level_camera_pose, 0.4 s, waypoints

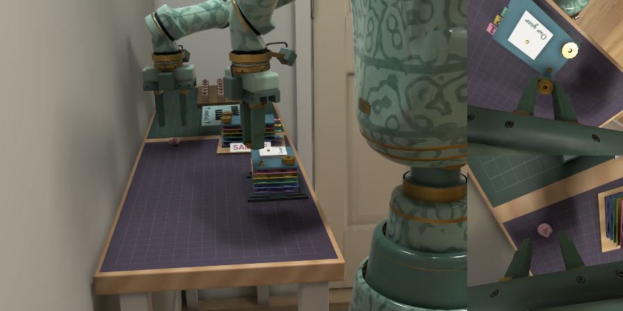R -152 346 1391, 1 100 0, 100 -1 -10, 40. L 20 302 1051, 0 100 1, 44 1 -90, 23. Base. Camera 406, -1 30 95, 100 5 0
R462587598501600500600499490040 L505576513500600501544501410023 B500500500

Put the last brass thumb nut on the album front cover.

L508580513500600501544501410018
